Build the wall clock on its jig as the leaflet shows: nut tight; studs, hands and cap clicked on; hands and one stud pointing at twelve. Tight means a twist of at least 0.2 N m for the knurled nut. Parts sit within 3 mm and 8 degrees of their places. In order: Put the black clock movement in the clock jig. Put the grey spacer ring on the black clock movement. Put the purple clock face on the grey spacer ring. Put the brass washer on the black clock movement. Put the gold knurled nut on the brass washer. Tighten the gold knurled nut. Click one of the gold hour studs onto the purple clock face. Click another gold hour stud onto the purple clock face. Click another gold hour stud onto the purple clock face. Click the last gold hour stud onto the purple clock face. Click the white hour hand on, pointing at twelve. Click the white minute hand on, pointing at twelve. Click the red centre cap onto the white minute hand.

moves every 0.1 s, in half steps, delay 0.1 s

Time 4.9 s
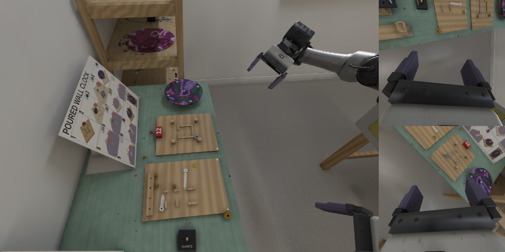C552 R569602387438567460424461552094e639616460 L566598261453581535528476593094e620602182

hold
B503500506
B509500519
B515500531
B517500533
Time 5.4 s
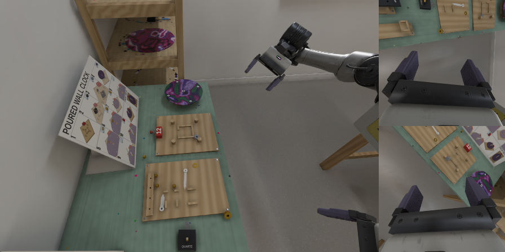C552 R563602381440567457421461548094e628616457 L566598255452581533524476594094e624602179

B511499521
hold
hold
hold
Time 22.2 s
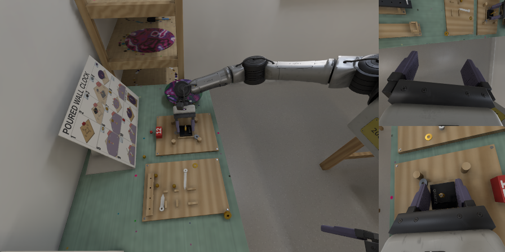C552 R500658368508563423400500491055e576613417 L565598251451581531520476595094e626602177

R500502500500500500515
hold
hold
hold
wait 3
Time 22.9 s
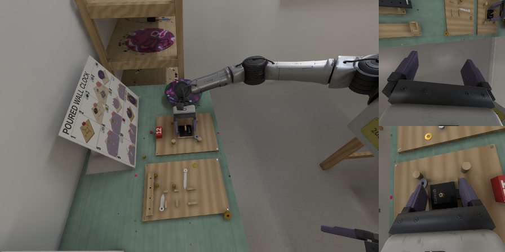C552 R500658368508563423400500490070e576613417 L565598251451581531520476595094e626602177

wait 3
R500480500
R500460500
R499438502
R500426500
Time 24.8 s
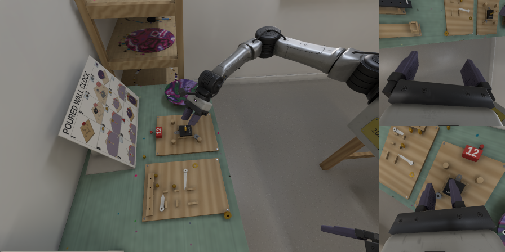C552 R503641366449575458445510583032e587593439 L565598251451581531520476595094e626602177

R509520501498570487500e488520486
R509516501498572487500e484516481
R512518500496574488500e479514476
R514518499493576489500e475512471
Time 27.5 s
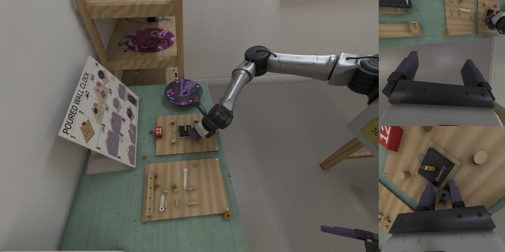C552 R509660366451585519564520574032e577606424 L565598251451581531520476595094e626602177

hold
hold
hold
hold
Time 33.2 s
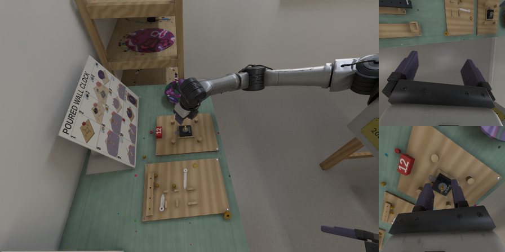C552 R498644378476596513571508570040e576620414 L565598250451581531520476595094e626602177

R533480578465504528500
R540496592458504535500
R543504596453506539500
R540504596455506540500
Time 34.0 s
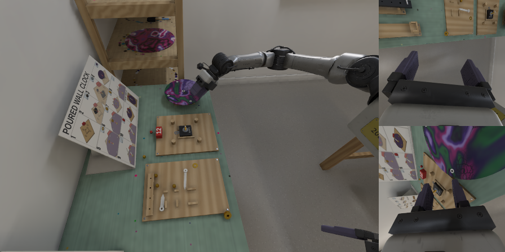C552 R514642417429561465549578538043e622618455 L565598251451581531520476595094e626602177

R526500565475504529500
R525500564475504529500e566506514
R528502570472504535500e572570489
R536508584469506540500e575620461
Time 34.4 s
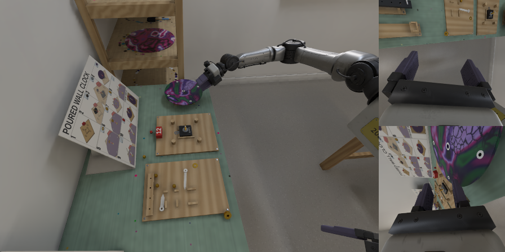C552 R519641432416534458528594519043e638620459 L565598251451581531520476595094e626602177

R537516583473508537500e558634439
R530524567479506532500e531622430
R517534541485502521500
R509540517492500514500
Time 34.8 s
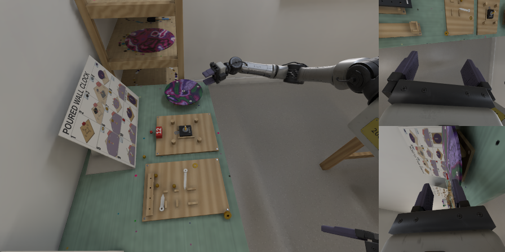C552 R525646445410512458510599505043e646644446 L565598251451581531520476595094e626602177

R502538504
R500532500
R498520499
hold
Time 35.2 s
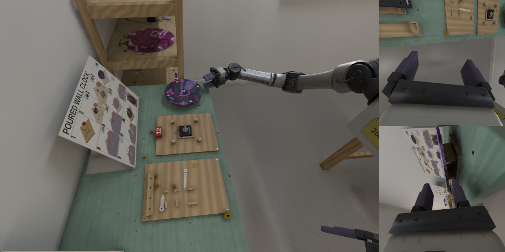C552 R525652446410509458508600504043e645650441 L565598251451581531520476595094e626602177

hold
hold
R491500495
R480500490
R469498486
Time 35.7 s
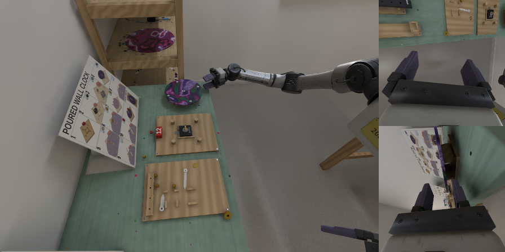C552 R523653445410509458508600504043e643650441 L565598251451581531520476595094e626602177

R463498485498502499500
R465500484
R473500486
R482500491
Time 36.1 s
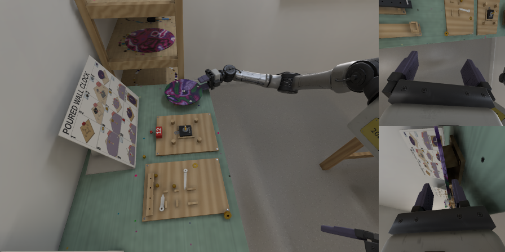C552 R517652442410509458508600503043e637649440 L565598251451581531520476595094e626602177

R489500496
hold
R498500499
R500500500500500500460
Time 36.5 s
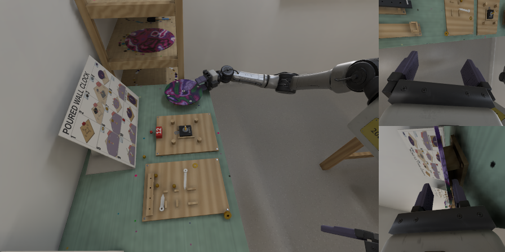C552 R515652441410509458508600503043e636649440 L565598251451581531520476595094e626602177

R500500500500500500460
R500500500500500500460
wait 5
R500500500500500500464
hold
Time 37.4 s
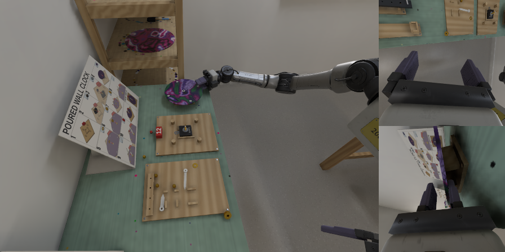C552 R515652441410509458508600503018e636649440 L565598251451581531520476595094e626602177

hold
hold
hold
hold
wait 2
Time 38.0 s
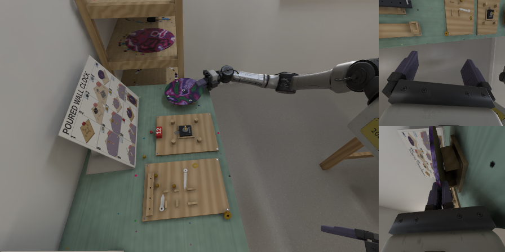C552 R515652441410509458508600503006e636649440 L565598251451581531520476595094e626602177

R500488493
R501474482500502500500
R501468463500506500500
R501470447500508500500
R503478437499508502500
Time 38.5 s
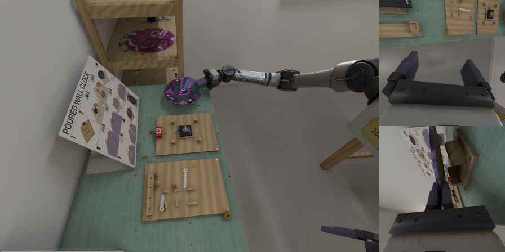C552 R515647435408510462509600503006e639645445 L565598251451581531520476595094e626602177

R503486437499508502500
R502490438500508500500
R502488438501506503500
R503490441501506503500e457380549
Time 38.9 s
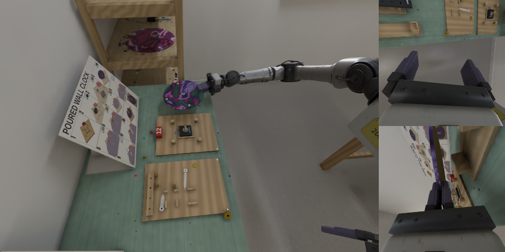C552 R516645421406510468509600503006e637627455 L565598251451581531520476595094e626602177

R503492444500508500500e455416524
R504496446501508498500e466462505
R504498435500508500500
R504492412500512500500
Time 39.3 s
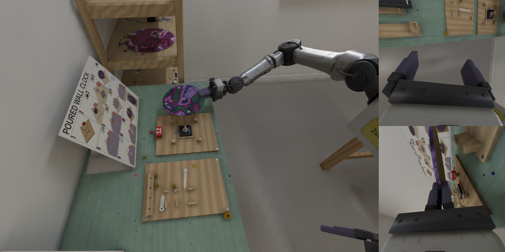C552 R517643409404510474509600503006e629615458 L565598251451581531520476595094e626602177

R505490391500514500500
R504490384500514500500
R506494394500514500500
R505500414499512502500
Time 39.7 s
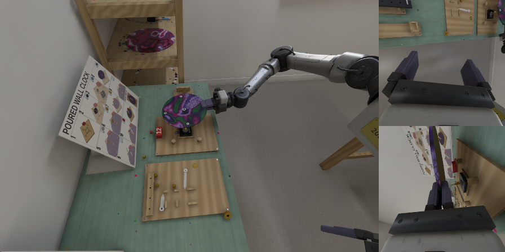C552 R518642386402511485510599502006e618627449 L565598251451581531520476595094e626602177

R503506437499508502500
R502510462
R501510479500502500500
hold
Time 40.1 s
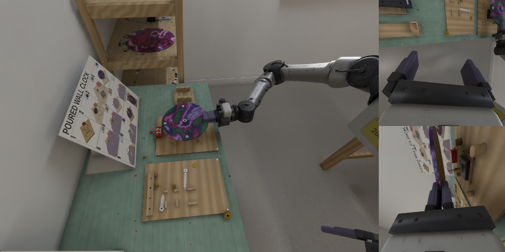C552 R519643373401511490511599501006e614635442 L565598251451581531520476595094e626602177

hold
hold
hold
R500502500501502503500
R499504502
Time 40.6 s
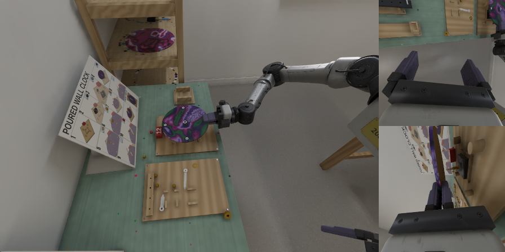C552 R519644373401511491511599501006e614636442 L565598251451581531520476595094e626602177

R499510502499502502500
R499516502
R500522500
R501524498e502506497
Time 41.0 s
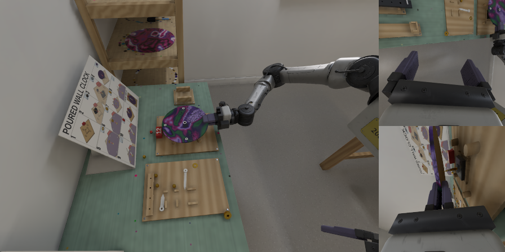C552 R519647373401510492510600501006e615638441 L565598251451581531520476595094e626602177

R501524498
R499520502
R500518500
R500516500
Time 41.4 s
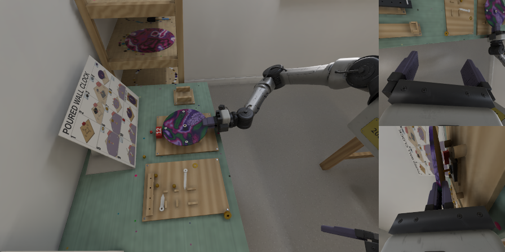C552 R519652373401510492510600501006e616639440 L565598251451581531520476595094e626602177

R500512500
R500508500
R500504500
hold
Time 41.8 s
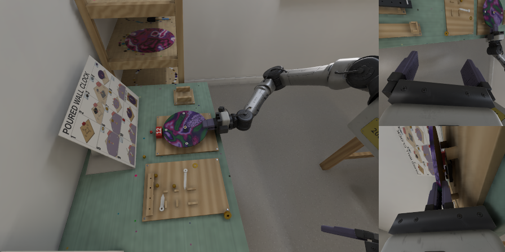C552 R519654373401510492510599501006e616640440 L565598251451581531520476595094e626602177

hold
hold
R498500499500500500537
hold
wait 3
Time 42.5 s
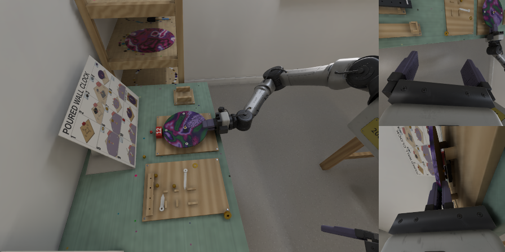C552 R519654373401510492510599501012e616640439 L565598251451581531520476595094e626602177

hold
hold
hold
hold
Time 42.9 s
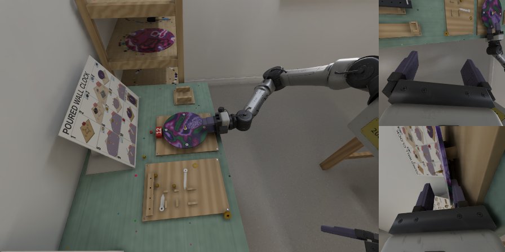C552 R519654373401510492510599501043e616640439 L565598251451581531520476595094e626602177

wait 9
R503500502
R509500501
R521500501
R536500503
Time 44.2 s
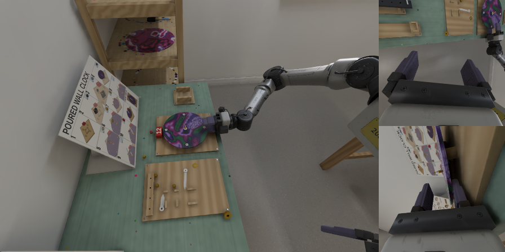C552 R520654373401510492510599501043e618640440 L565598251451581531520476595094e626602177

R542500504
R537500504
R522498502
hold
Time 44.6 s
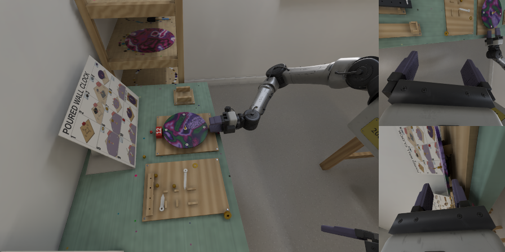C552 R529654374401510492510599501043e622639443 L565598251451581531520476595094e626602177

R500500500
hold
hold
R500486500
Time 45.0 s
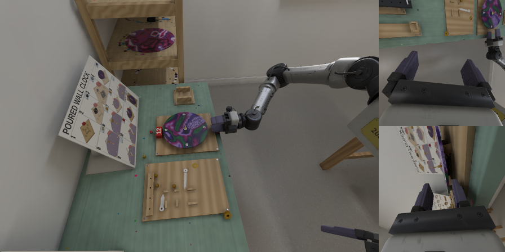C552 R529654374401510492510599501043e622639443 L565598251451581531520476595094e626602177

R498470496502498497497
R492464486509496489500
R487466476514492480500
R481478461522486471500
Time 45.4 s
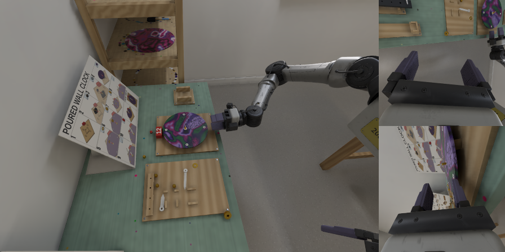C552 R527647371402519490518598507042e617634444 L565598251451581531520476595094e626602177

R477492449532480463500
R473504440539478458500
R472510439545478460500
R473510437552478464500
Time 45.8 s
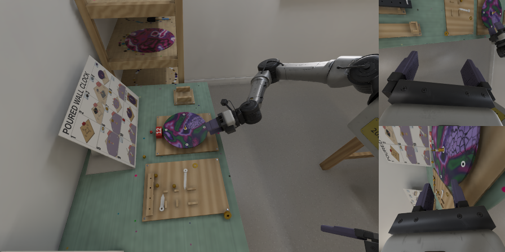C552 R522648359414549486541583538040e601629437 L565598251451581531520476595094e626602177

R473510440555478470500
R472508441557478476500
R472506441560478482500
R471504440560478489500
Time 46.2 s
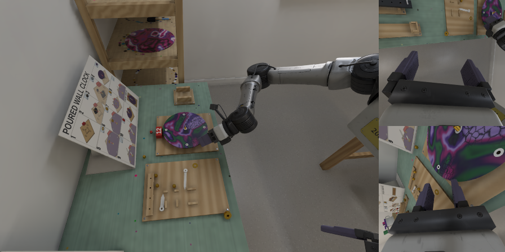C552 R516649346426567499544549575040e583625421 L565598251451581531520476595094e626602177

R469504442560480497500
R469502446557480502500
R472500453552482506500
R478500463542486509500
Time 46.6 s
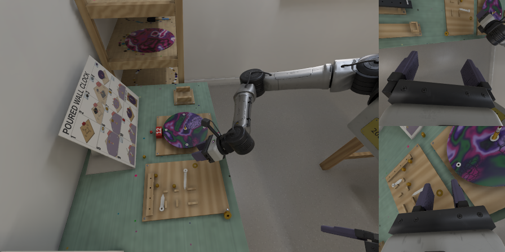C552 R509650334424563517531512594040e572621403 L565598251451581531520476595094e626602177

R484500472528490508500
R492500486514494504500
R498500496
hold
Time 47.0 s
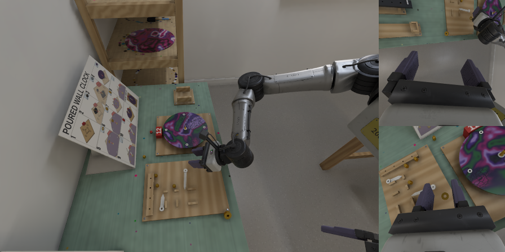C552 R507650330421558521526500597040e570620397 L565598251451581531520476595094e626602177

hold
R500508500
R500520500
R500530500
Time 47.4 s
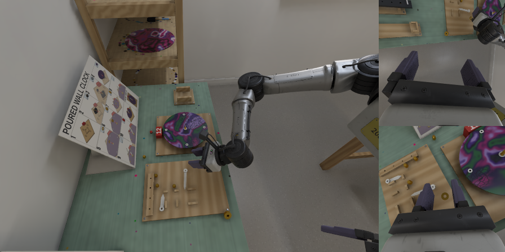C552 R507652330421558521526500597040e570621397 L565598251451581531520476595094e626602177

R500534500e502508497
R500534500
R500526500499500502500
R500520500
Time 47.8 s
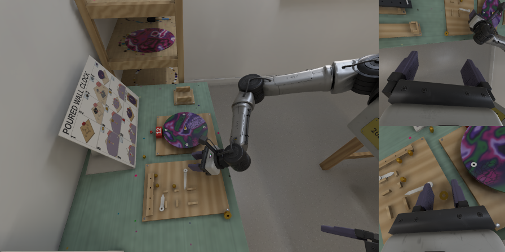C552 R507659330421558521526500597040e571623397 L565598251451581531520476595094e626602177

R500512500
hold
hold
R500504500500500500460
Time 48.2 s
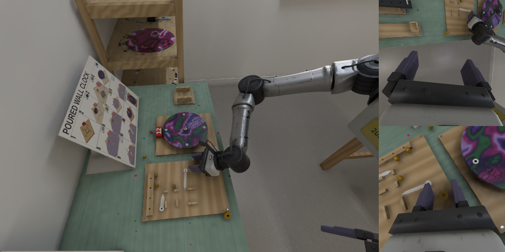C552 R507660330421557521526500597040e571624397 L565598251451581531520476595094e626602177

hold
hold
hold
hold
hold
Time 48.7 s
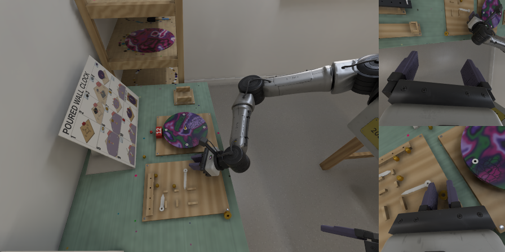C552 R507660330421557521526500597019e571624397 L565598251451581531520476595094e626602177

hold
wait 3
R502488501
R500472504
R494458517
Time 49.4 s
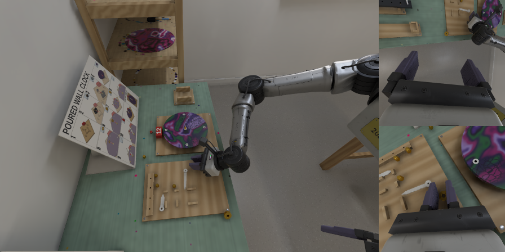C552 R507658330421558521526500597019e571623397 L565598251451581531520476595094e626602177

R492454533
R488456556
R484462574
R479468590
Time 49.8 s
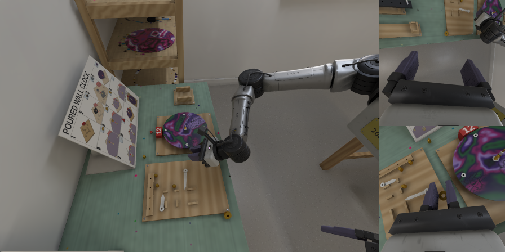C552 R505649339421558521526500597019e572617407 L565598251451581531520476595094e626602177

R478474599
R478478599501498498500
R479480593
R483488579500500500500
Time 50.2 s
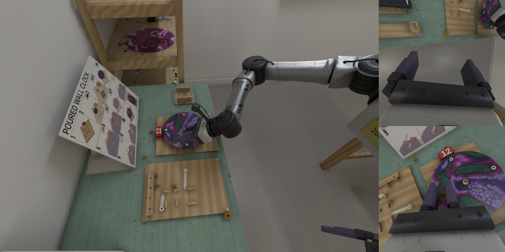C552 R500643360421558521525500597019e578611423 L565598251451581531520476595094e626602177

R487498560
R492506537
R496508519
R499506506
